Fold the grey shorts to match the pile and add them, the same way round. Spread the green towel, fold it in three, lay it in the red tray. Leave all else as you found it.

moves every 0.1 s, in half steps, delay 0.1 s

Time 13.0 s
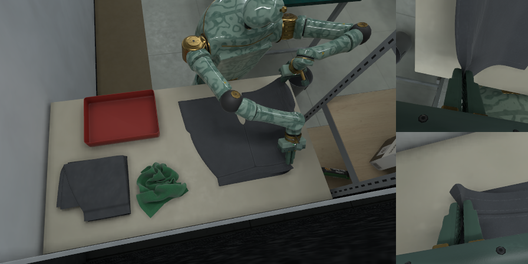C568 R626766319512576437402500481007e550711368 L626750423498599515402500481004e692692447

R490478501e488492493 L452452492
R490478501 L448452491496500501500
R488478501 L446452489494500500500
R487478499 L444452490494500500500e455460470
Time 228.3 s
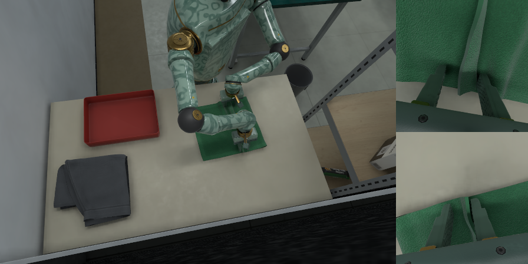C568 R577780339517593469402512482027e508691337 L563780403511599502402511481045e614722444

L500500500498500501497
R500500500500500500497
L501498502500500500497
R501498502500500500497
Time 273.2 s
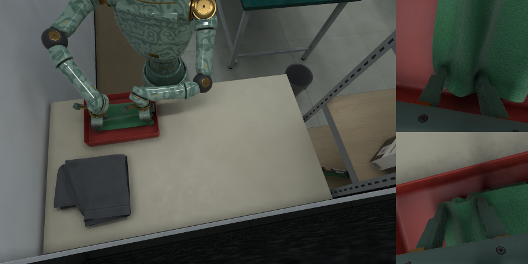C568 R392778367466594495485500599043e372693422 L455778379500600500485500599042e522732404

R502500491 L502498491
R502500491498500501506 L502500491500500500507
R502500491 L502500493
R502500491500500500507 L502500493500498500507
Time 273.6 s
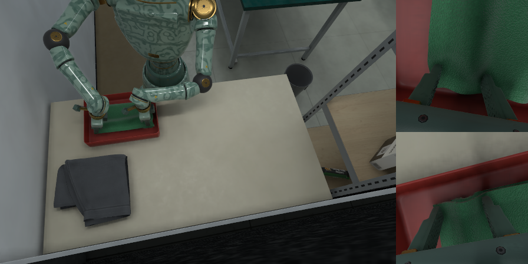C568 R392778365466594495485500599056e373694421 L455778377500600500485500599056e522732403

R502500491 L502500491
R502500493500500500507 L500500492498500501507
R501500496 L501500496
hold
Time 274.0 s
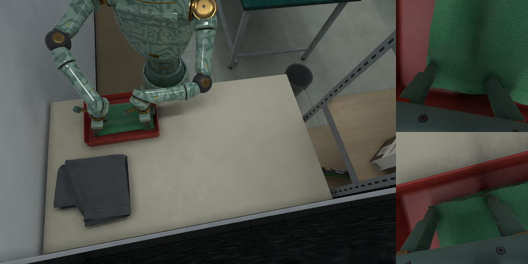C568 R393778363466594495485500599070e375695420 L455778376500600500484500599070e522732403

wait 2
R500490500 L500490500
R500480500 L500480500
R500470500 L500470500
R501464502 L501464502
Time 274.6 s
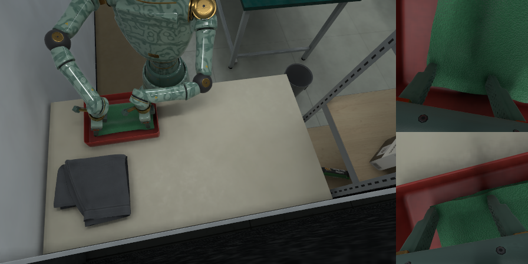C568 R393777363466594495485500599070e375693420 L456776375500600500485500599070e522731402

R499456502 L501456502
R499448504 L501448502
R499440504 L499440504e499466482
R499438504500500500510 L497438505502500499510
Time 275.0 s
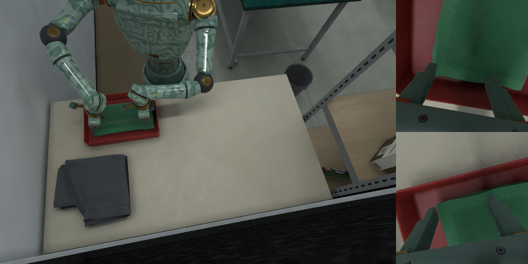C568 R393768364466594495485500599070e373687421 L456767376500600499485501599070e523725399

R500438506 L498438507
R500438508500500500513 L500438506500500500516
R499440511 L499440511
R499440513500500500510 L497440513500500500510
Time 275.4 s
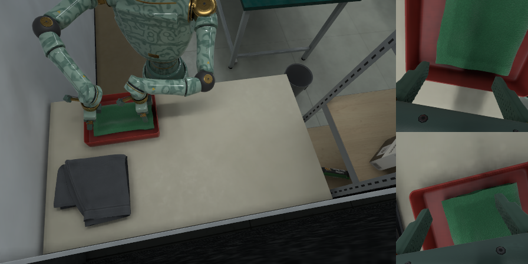C568 R392755365466594494484500599090e370679423 L455754377500600500485500599090e523716395

R498442515 L497440513
R498442515500500500510 L498440515500500500510e497454490
R496440517 L498440517e500456492
R496444517 L498444517e498454492
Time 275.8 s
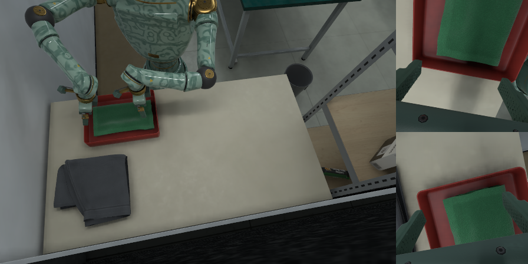C568 R392742367466594494484501599110e368670426 L455742379500600499485500599110e523706393

R499466513 L499466511
L499486504
R500498500
hold
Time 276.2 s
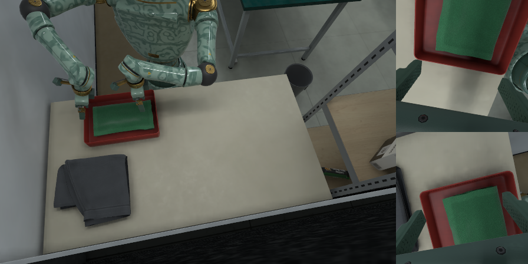C568 R392735370466594494484501599110e367666428 L454734382500600500485500599110e523699392

hold
hold
L500500500
hold
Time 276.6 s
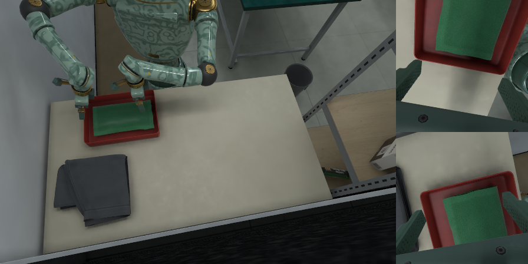C568 R392735369466594494484500599110e367665428 L454734382500600500485500599110e523699392

hold
hold
hold
hold
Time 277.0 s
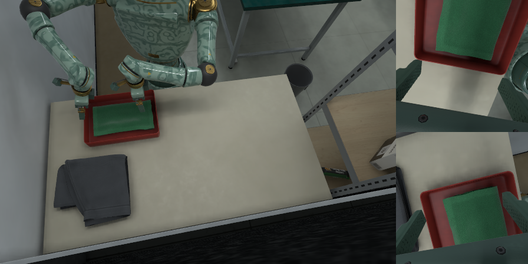C568 R392735369466594494484500599110e367665428 L454735382500600500485500599110e523699392

hold
hold
hold
hold
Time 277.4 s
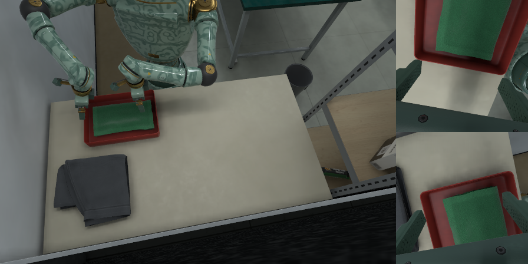C568 R392735369466594494484500599110e367665428 L454735382500600500485500599110e523699392

done
